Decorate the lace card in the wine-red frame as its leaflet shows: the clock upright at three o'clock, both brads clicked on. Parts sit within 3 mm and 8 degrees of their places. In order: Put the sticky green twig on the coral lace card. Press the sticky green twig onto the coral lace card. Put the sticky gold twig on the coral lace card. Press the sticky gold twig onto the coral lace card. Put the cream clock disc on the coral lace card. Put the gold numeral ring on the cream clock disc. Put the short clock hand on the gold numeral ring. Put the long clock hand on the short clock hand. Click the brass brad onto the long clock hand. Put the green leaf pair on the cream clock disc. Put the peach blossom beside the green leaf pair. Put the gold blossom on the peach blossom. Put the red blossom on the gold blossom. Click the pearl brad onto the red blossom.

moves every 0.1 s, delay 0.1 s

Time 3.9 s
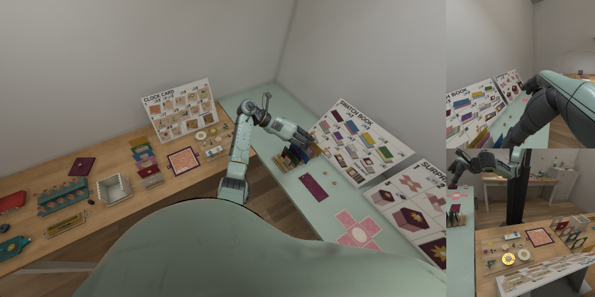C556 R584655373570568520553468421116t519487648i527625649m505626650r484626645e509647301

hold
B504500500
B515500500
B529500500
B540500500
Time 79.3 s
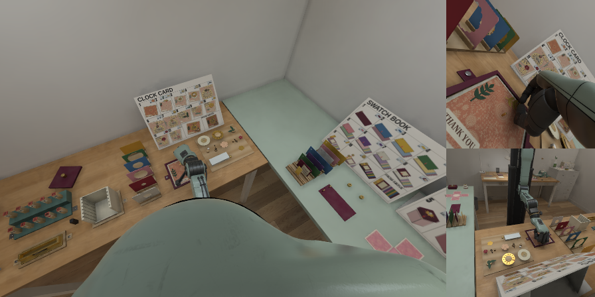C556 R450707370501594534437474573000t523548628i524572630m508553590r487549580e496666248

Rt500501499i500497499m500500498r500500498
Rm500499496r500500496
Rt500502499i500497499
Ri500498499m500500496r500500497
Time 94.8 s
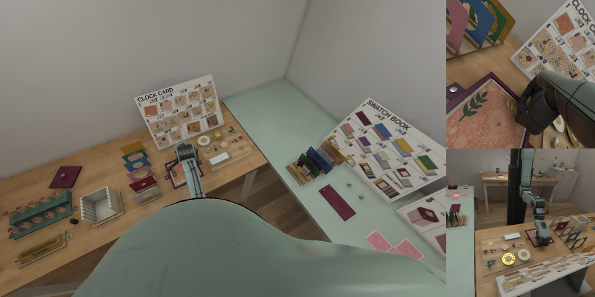C556 R449707371511599507448499585000t522552628i525567631m509553582r487549573e490664263

hold
R500500501
hold
hold
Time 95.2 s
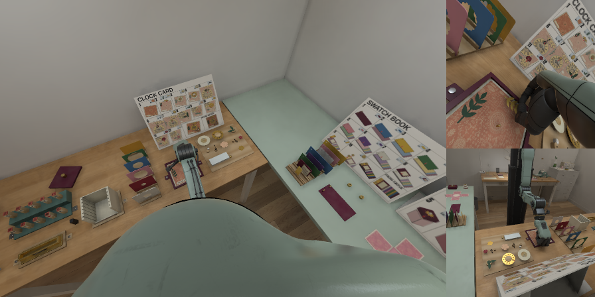C556 R449707372511599507448499585000t522552628i525567631m509553582r487549573e490664264

hold
R500500499501500498500
R500500499503500496500
R499500499503500494500
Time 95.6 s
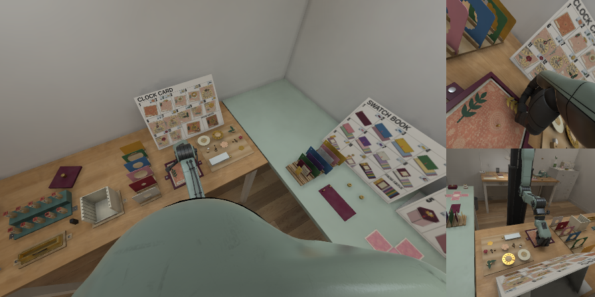C556 R449707372513599509448499585000t522552628i525567631m509553582r487549573e490664264

R499500500503500493500
R498500500503500494500
R499500500503500495500
R499500500
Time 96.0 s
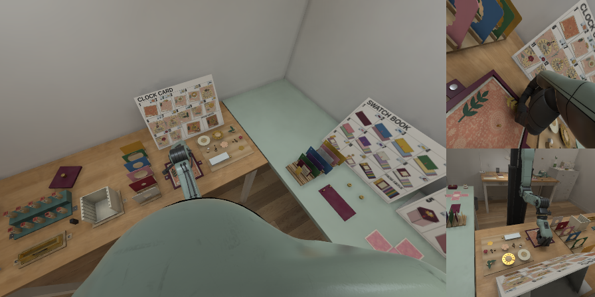C556 R449707372522597513448500585000t522552628i525567631m509553582r487549573e489664263

hold
hold
R501500499
Rt500499500i500499499m499500502r500500502
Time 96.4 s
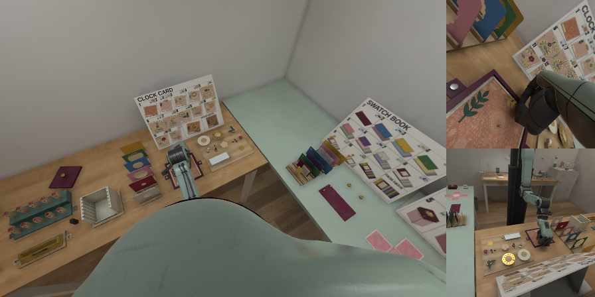C556 R449707372523596514448500585000t522552628i525567631m509553582r487549573e489664262

R502501498t501494500i500502499m499499504r500499504
R502501498t500495501i500499500m500498505r500499506
R501500498t500493501i499503501m500499504
Rt500493500i499505500m500500503
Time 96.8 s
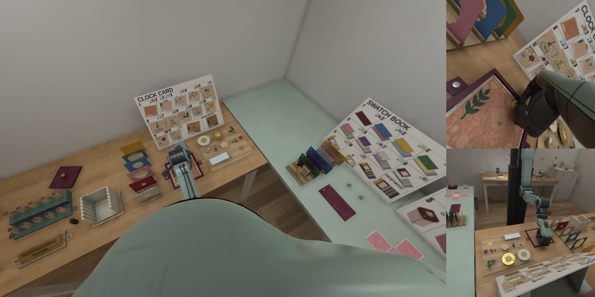C556 R449707371523596514448500585000t522547628i525568631m508551587r487548578e489664261

Ri499506500m500501502
Rt500497500i499505500m500501502
R500500500m500501501
hold
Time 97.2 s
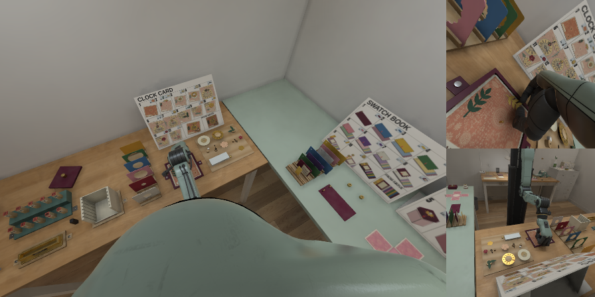C556 R450707371523596514448500585003t522541629i524573630m508552589r487548579e489664261

Ri500500501
Ri500499500
Rt500497500i500502500
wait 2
Rt500496500i499505500
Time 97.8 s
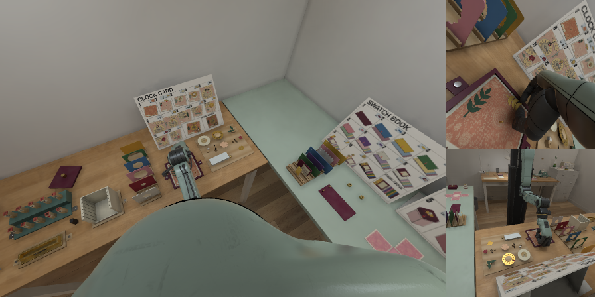C556 R450707371523596514448500585007t522538629i524575630m508552590r487548579e489664261

hold
Ri499505500
Rt500498500i499504501
R500499500t500497500i499505501
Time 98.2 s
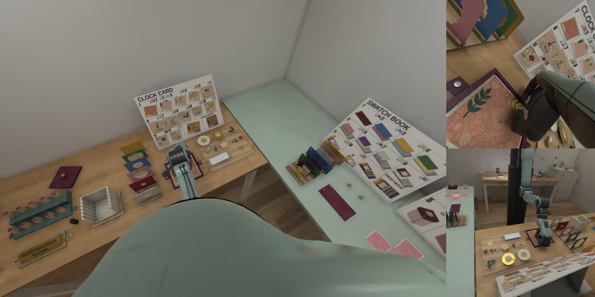C556 R450707371523596514448500585013t522535629i523580630m508552590r487548579e489664261

Rt500497500
Rt500496500i499504500
R500499500i500501500
R500497500
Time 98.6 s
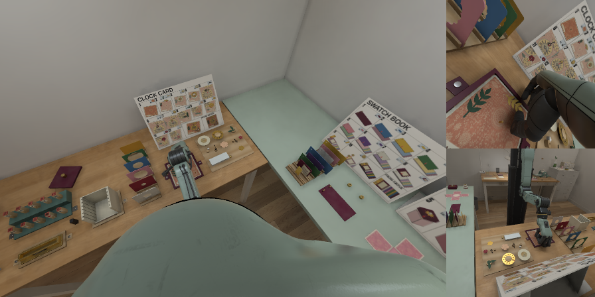C556 R450707370523596514448500585018t522531629i522585631m508552590r487548579e489664261

R500495500i500498499
hold
Ri500499500
hold
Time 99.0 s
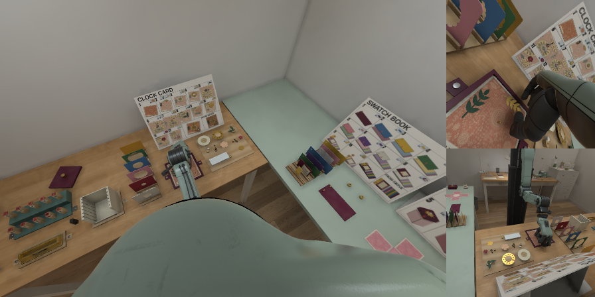C556 R450705370523596514448500585020t522529629i523584630m508552590r487548579e489664261

hold
R497497502500499506500
R493495503500499512500
R491495504500499515500
R489497504499499516500
